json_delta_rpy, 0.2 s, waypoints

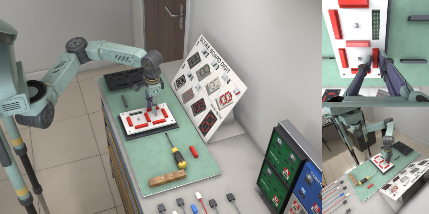R 704 23 61, 0 0 -100, 1 100 0, 20. Base. Camera 333 -1082 1115, 26 69 -67, 94 -34 0

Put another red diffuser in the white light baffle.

{"arm": {"position": {"x": 0.1, "y": 0.2, "z": -0.7}, "grip": 0.19}}
